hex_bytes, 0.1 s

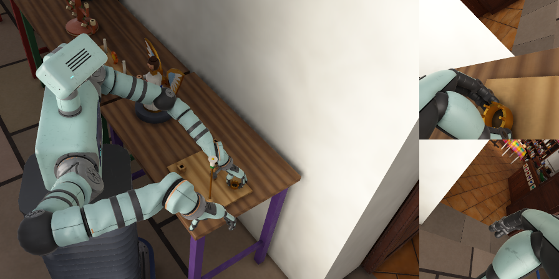R 65 944 585, 0 100 0, 99 0 15, 81, tips 13 -10 103, 18 89 104, 3 90 105. L 200 1420 1084, 0 100 0, -100 0 9, 31, tips 13 -16 105, 20 -58 106, 6 -60 105. Base. Camera 1433, 5 73 69, 100 -6 0

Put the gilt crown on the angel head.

8008008008008008000008008008008008008008008008007FF7FF7C4800800800CCB800800800800800800800800800800800800
